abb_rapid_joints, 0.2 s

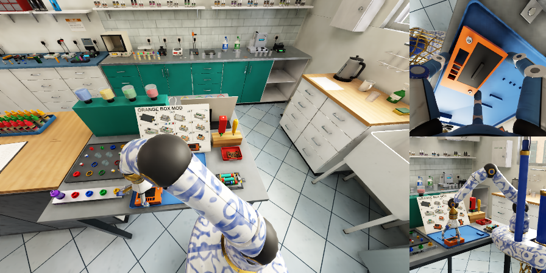R joints -63 36 -7 104 7 40 51, 308 396 30, 0 1 -100, 100 3 0, 109, tips 0 -62 147, 54 31 147, -54 31 147. Torso joints 594. Base. Camera 19 144 718, 68 -6 -73, -9 -100 0
MoveAbsJ [-63.4,36.4,-7.2,103.5,6.9,40.1,50.8], vmax, fine, tool0;
g_MoveTo 108.6;
Set_thumb [0.0,-62.0,146.6];
Set_index [54.0,31.3,146.7];
Set_middle [-54.0,31.3,146.7];
Set_torso [594.0];
Set_base [0.0,0.0,0.0];

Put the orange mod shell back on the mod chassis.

g_MoveTo 97.2;
Set_thumb [0.0,-58.3,146.5];
Set_index [47.9,27.2,146.7];
Set_middle [-47.9,27.1,146.7];
Set_base [-0.1,0.1,0.0];
